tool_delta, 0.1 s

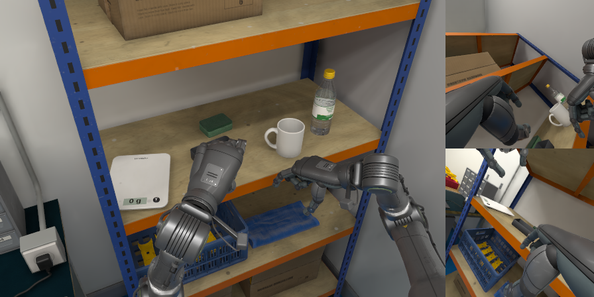R 170 720 713, -33 93 19, -71 -37 60, 59, tips 18 3 149, 18 108 150, 8 52 88, -12 48 78, -26 47 71. L 21 540 645, 21 53 82, -30 83 -46, 25, tips 18 -26 148, 18 -86 149, 7 -52 89, -12 -48 79, -25 -46 71. Camera 1682, -1 62 79, 100 2 0

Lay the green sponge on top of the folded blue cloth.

R501508481500500500499t500500500i500500500m500500500r500500500l500500500 L497482489500500500499t500500500i499500500m500500500r500500500l500500500
